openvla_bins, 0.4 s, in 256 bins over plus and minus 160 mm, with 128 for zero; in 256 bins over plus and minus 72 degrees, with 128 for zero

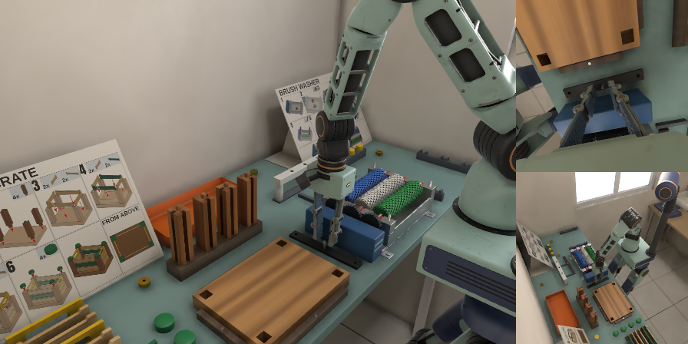R 164 149 1043, 0 89 45, -75 -30 59, 30. Base. Camera 654, 0 -89 -45

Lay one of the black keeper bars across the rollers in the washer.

128 141 135 128 128 128 56 128 128 128
